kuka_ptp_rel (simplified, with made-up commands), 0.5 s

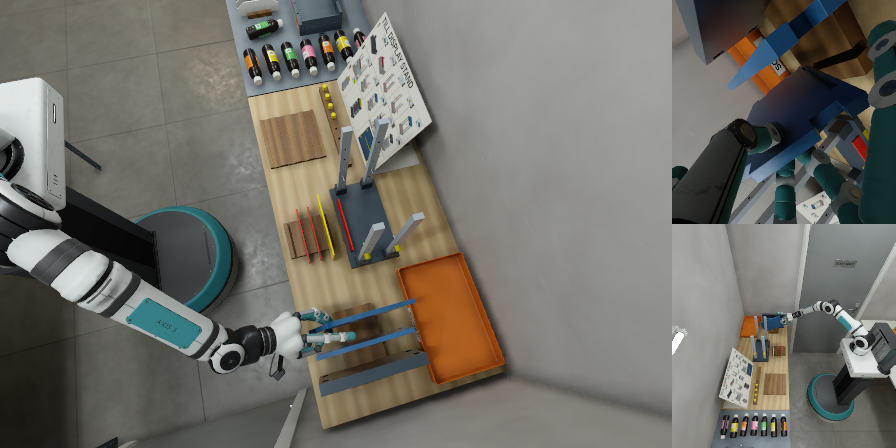R joints 51 68 68 -88 -39 -35, 679 -521 179, 84 -4 -54, 4 100 0, 10, tips 0 -12 147, 98 -32 140, 7 11 147, -7 12 146, -99 -32 140. Torso joints 838. Base. Camera 677 -525 1026, 11 29 -95, 96 -26 3

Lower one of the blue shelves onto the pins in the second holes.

PTP_REL {A1 -1.19, A2 -1.78, A3 -3.84, A4 0.76, A5 -3.71, A6 2.92}
GRIP(0.0)
SET_index({index_x -5.7, index_y 1.8, index_z 3.0})
SET_middle({middle_x 0.9, middle_y -0.3, middle_z -0.1})
SET_ring({ring_x -1.3, ring_y -0.9, ring_z -0.5})
SET_little({little_x 5.8, little_y 1.8, little_z 3.0})
